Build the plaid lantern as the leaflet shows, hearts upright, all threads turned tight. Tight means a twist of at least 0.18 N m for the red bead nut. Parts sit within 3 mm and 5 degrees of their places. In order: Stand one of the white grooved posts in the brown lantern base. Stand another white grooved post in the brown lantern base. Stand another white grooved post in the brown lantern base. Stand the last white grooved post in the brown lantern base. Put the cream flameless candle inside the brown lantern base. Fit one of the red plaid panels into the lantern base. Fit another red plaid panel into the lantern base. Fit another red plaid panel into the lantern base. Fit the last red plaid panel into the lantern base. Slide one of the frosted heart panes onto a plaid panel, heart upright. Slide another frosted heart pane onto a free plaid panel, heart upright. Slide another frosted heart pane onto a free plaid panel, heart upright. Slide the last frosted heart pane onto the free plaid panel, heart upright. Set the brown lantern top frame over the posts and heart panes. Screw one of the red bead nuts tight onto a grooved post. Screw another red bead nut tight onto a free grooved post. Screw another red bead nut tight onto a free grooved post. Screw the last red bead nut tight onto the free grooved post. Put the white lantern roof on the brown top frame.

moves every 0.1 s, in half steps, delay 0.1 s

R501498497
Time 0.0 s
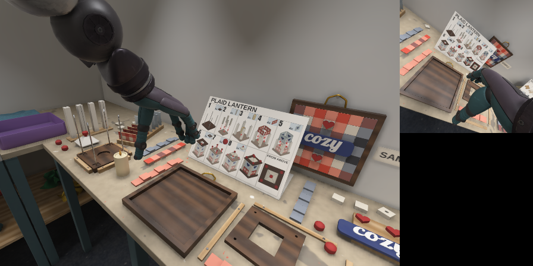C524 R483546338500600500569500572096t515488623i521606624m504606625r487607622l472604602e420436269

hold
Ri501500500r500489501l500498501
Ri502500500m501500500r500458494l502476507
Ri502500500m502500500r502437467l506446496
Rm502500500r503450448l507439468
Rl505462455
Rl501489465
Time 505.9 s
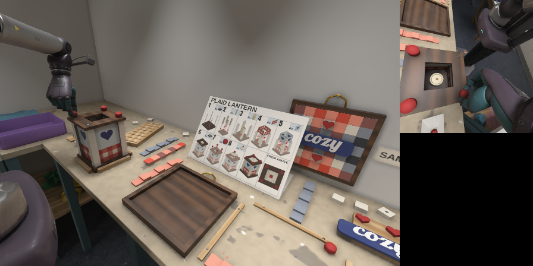C524 R379561426494596526523527406010t516530624i515564625m507545562r490543556l478541551e371484352

Rt500508498i501493498
Rt501500500i500500501
Rt500498500i500502500
Rt500496500i500504500
Rt499493500i500506500m500500502r500499502l500499501
R501498497t499493500i500506500m500498507r500500504l500499504
Rt499496500i500503500m500498507r500499503l500499503
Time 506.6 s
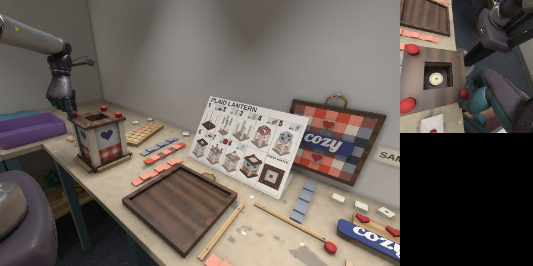C524 R379562426494597525523526406019t516523624i515570625m507545564r490542557l478541552e371484353

Rt499499500m500499507r500498506l501499505
R501492497m499500505l501499504
R501482497r500501503l501499504
R501472497500488500500r500500502l500500502
R503466498500466500500m500501501r500500502
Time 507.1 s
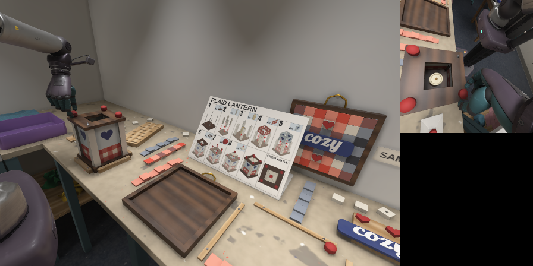C524 R379560426494597525524526406021t515521624i515572625m506543573r490541564l479539558e371484353

R503468498500432500500l500500501
R504478499500396500500
R506488501500370500500m500500501
R507496503502356499500
R502498503502350499500
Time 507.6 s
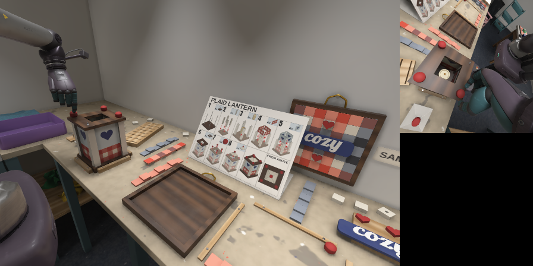C524 R379555426480596517572526435022t515521624i515572625m506543574r490541566l478539560e372480348

R502498503502348499500
R501498504501348497500
R501498504501348497500e546454453
R498498504502348499500
R497498502502348499500
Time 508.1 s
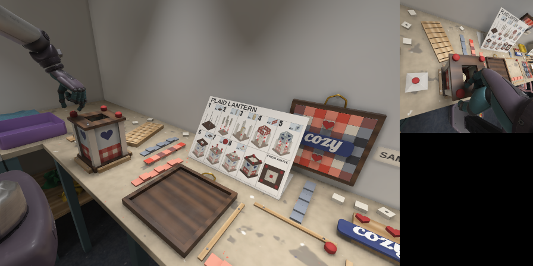C524 R379555427475596491591527531022t515521624i515572625m506543574r490541566l478539560e379470338

R495498503503350501500
R496498501503350501500
R494498502503350501500
R494498499503352501500
R494498499503354501500
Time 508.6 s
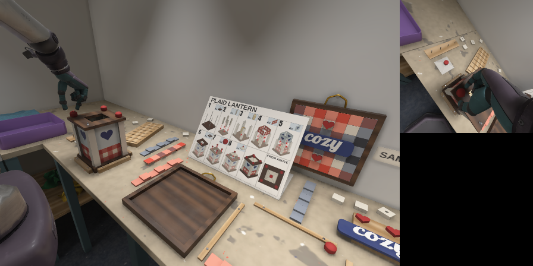C524 R379556427495596473518527595022t515521624i515572625m506543574r490541566l479539560e393463333

R496498498503356501500
R495496496501356502500e565512541
R497498495499354503500
R496498493499352503500
R497498492501350504500
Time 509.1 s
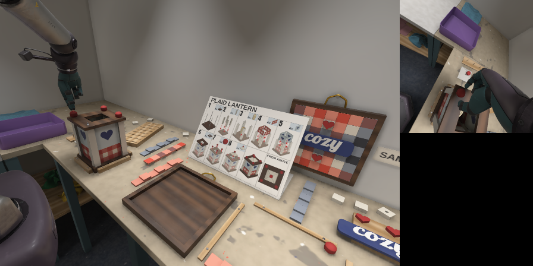C524 R379556427521596482430527565022t515521624i515572625m506543574r490541566l479539560e407464339

R497498492501350504500
R499498491498348504500e529544570
R502498492498348501500
R503498491498348501500
R503498491498350501500
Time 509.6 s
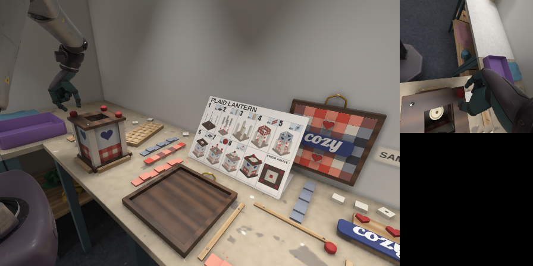C524 R378555426525596509408527471022t515521624i515572625m506543574r490541566l479539560e415471352

R506498491497350499500
R507498493497350499500
R507498496499350498500
R507502496499358498500
R505512497499380498500
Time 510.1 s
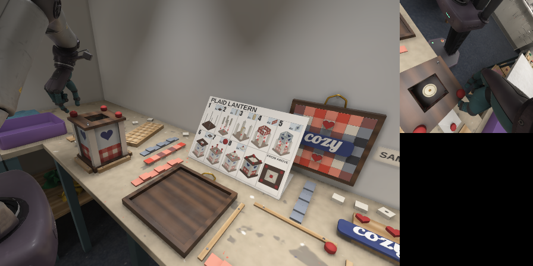C524 R379555426505596526480527406022t515521624i515572625m506543574r490541566l479539560e415479361

R502522496499410498500
R502530496499446498500
R501528497
R501520497e492506505
R501512497e492504503
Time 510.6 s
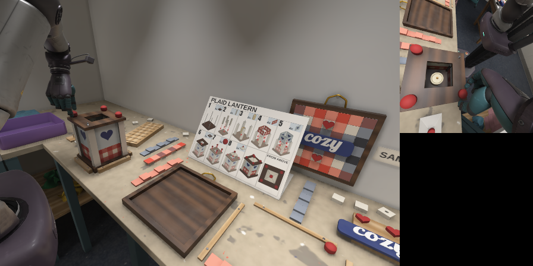C524 R379560426492596525528526408022t515521624i515572625m506543574r490541566l478539560e414481364

hold
R501502497
hold
hold
hold
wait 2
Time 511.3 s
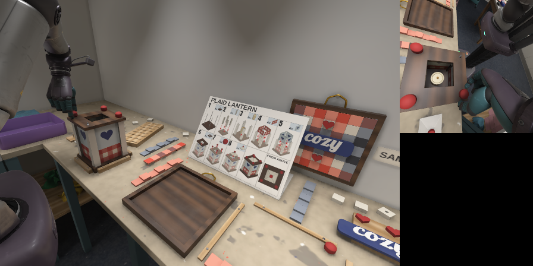C524 R379561426492597525529526408022t515521624i515572625m506543574r490541566l479539560e413481364

Rt500505500i500496500
R498500497
Rt500505500i500496500
Rt500504500i500496500
Rt500504500i500496500
R501498497500504500500t500501500i499500500
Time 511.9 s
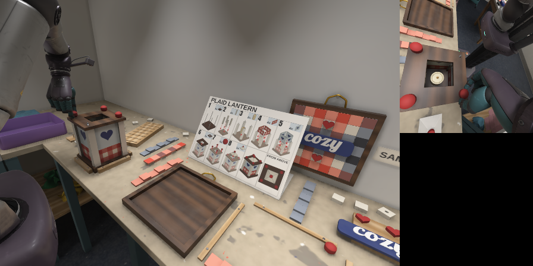C524 R379562426493597525528526408013t515527625i515567625m506543574r490541566l479539560e413481364

R499498496498524501500t501512497i501489497m500500499r500500499l500500499
R498498497500550500500t502528489i504474489m500500497r500500497l501500497
R498500497500588500500t505539481i507464481
R495498496500618500500t505537482i507467483m500500497r500500497l501501497
R493498497500638500500t506538482i507466483m500500497r500500497l501500498
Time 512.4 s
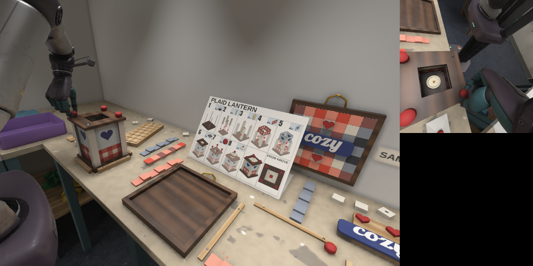C524 R379562426501597526499526403009t515529624i515563624m506543572r490541563l479539557e413481364

R494498499501646502500t505536483i506468485m500500497l500500498
R494498502501650502500t505534485i506470486m500500497r500500497l500500498
R496498501501652502500t505530488i505474489m500500497l500500498e504460455
R497498502501652502500t505527490i504476491m500500497r500501497l500501498
R498498504501650502500t504524492i504479493m500500497l500501498
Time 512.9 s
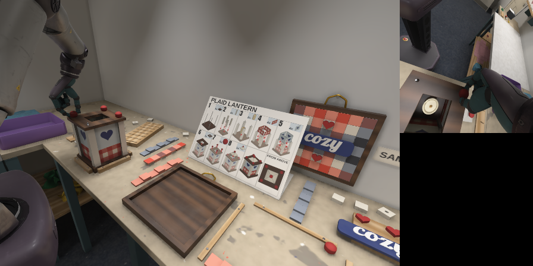C524 R379562426523597513417526450009t514529624i515564624m506544567r490541559l479540553e416477359

R499498503501650502500t504522493i503481494m500500497
R501500502501650502500t504520493i501483494m500501498r499501498l500501499
R502500503502652499500t505518494i501485495l500501499
R504498502502650499500t505517495i502487496m500501499r499501499
R506498501502648499500t505519494i503485495e431470442
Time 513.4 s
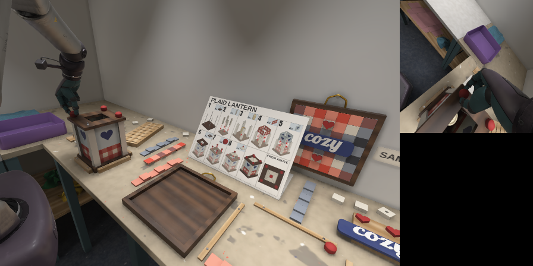C524 R378562427523596486416527547010t514529624i515564625m506544563r490542556l478541551e412468347

R506498501503646501500t504522493i503481494r500501500
R506498498502644499500i503480493
R505498497502644499500t504524492i503479492
R507498496502644499500t505523492
R507498496501646497500i504480493
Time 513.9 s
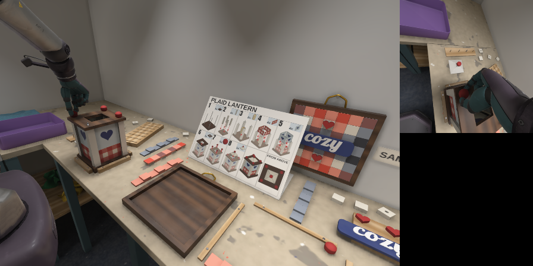C524 R379562427500596473496527596010t515530624i515564625m506545563r490543556l478542551e398464337

R506498494501648497500e399526492
R505498492499650496500
R503498493501652497500t504524491i502478491
R502498492501652497500t504526490i502476490
R502498492499650498500t505526490
